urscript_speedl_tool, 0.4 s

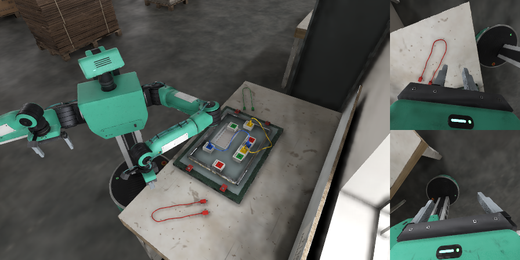R -634 754 622, 0 100 0, -93 0 -36, 110. L -229 894 535, -1 100 -1, -46 0 89, 38. Base. Camera 1053, -2 72 69, 100 3 0

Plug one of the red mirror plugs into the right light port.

speedl(in_tool([0.000, 0.000, 0.000, 0.00, 0.00, 0.00]), a=5) # right
rq_move(0) # right
speedl(in_tool([-0.130, -0.127, 0.043, 0.04, -0.67, 0.22]), a=5) # left
rq_move(167) # left
set_base([0.000, 0.000, 0.000])
